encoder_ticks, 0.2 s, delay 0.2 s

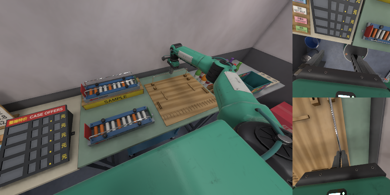R joints 77 45 -79 49 -99 85 -86, 733 -517 942, 0 -1 -100, 100 -1 0, 5. L joints 20 104 -2 132 112 -94 41, 353 412 1173, 0 0 -100, 0 -100 0, 110. Torso joints 690. Base. Head -22 50. Camera 126 -29 1476, 59 -24 -77, -37 -93 0
2923,2559,1150,2606,926,3015,1071,5,2271,3230,2031,3554,3324,975,2511,110,690,0,0,2048,1798,2616

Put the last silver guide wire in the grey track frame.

2967,2593,1160,2702,932,3076,1130,0,2273,3230,2029,3555,3325,975,2511,110,690,0,0,2048,1798,2616
